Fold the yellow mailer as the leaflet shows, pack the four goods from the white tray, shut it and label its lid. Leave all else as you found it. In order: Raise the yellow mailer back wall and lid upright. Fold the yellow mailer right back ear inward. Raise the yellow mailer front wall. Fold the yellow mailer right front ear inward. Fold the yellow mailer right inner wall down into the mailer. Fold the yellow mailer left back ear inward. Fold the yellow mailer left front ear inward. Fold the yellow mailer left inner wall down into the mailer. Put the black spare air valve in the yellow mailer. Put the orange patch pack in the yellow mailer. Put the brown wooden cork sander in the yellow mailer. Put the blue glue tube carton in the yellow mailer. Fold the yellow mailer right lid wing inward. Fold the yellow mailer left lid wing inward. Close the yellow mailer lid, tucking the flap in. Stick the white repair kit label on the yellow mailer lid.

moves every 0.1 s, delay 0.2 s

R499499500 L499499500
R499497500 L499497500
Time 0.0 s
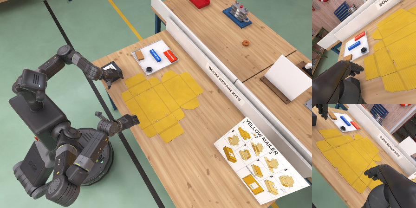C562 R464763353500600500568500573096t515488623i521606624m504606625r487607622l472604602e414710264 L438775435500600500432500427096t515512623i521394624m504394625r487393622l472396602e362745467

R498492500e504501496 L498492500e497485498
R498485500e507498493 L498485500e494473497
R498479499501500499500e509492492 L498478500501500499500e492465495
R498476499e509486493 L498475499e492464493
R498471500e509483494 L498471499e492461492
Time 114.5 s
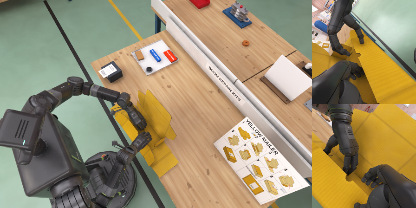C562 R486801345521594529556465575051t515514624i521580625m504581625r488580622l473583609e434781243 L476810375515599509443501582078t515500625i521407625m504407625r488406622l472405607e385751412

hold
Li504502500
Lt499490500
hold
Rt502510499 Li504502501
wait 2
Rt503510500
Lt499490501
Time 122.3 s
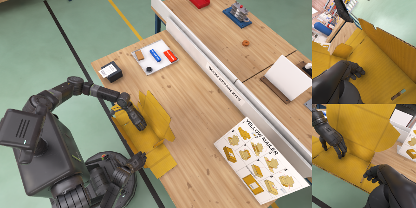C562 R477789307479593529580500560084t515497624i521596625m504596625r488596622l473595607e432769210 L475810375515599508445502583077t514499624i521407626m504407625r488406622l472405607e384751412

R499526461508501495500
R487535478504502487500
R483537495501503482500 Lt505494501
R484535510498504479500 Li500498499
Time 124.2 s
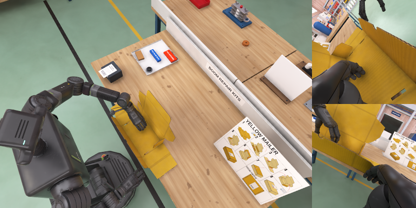C562 R473811293512591540577466554084t515497624i521596625m504596625r488596622l473595607e397757208 L475810375515599508445501583077t515499625i521407626m504407625r488406622l472405607e385751412

R516464483507481513500t500513500i500487500m500488500r500489500l500489502e585461432 L498511501t505495500
R514465489507480510500t500505500i500494500m500489500r500489500l499495500e589452443 L498509500t505497500
R511466502507480503500t500505500i500495500m500495500r500495500l499498500e588450461
R506471513506480497500m500499500r500496500 Li499501500
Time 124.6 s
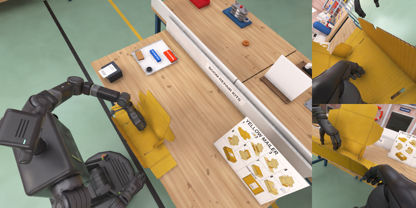C562 R477801288492588547570472565060t515509624i521584625m504585626r488586622l473584609e425745186 L475810375514599508445501583077t515498625i521406625m504407625r488406622l472405607e384750412

R498478524503483492500t501516499i500491500m500498499 L497509498499501500500t504497500
R491486532500487490500t500501500i500499500m500499500 L497509495
R485492538498490489500t500510499i500495499m500495499 L496509493499502501500
R483494539497491489500t499494500i500503500m500499500 L496509492499502501500
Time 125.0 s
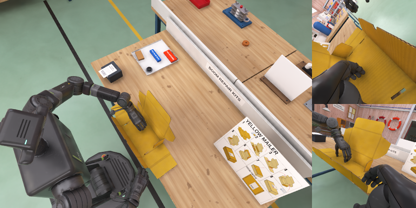C562 R478791293484586548550465579046t515518624i521578625m504581625r488581622l472583609e446738183 L475810375515599508446501584078t515500624i520407625m504407625r488406622l472405607e384750412

R482495540497492488500 L496509491499503501500t506495501i502498500
R483496540497492488500 L496508490499503501500
R482496540497492488500m500501500 L496508489499503501500
R483496539497492489500e493535540 L497508489t506492502i503497500
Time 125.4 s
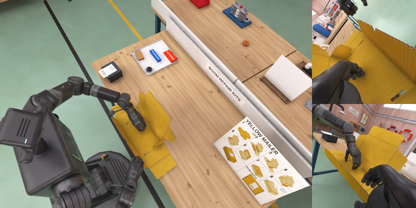C562 R471788309493590544534461586050t515515624i521579625m504579625r488581622l472583609e439757196 L475810373515599507448502585079t514502624i519408625m504407625r488406622l472405607e385751412

R484495536498492490500e494530538 L497508490500502501500t506491502i504498500
R487496531498493491500 L497509491500503501500t506490502
R491498522499495493500 L497511493t506489501i504498500
R495499513499497496500 L497514496499501502500
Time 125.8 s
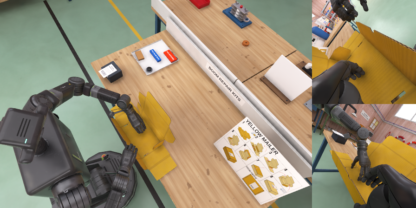C562 R464787323502591540518460590052t514513624i521580625m504580625r488581622l472583609e436769211 L475810370516599507450502587081t515503624i520407625m504407625r488406622l472405607e385751411

R498500506 L497516496t505488501
L497519497t505487501
Lt505486502
Lt505485502
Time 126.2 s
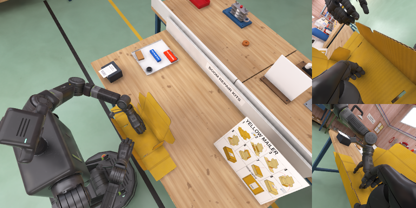C562 R461787328505592539512460591052t514513624i521580625m504580625r488581622l472583609e436772216 L475810370516599506451502587082t515504624i520407625m504407625r488406622l472405607e386751411

R502500500500500500500 Lt505484502
Lt505483502
hold
R505506503500499500500 Lt505482502i504498500
R511517508500498500500
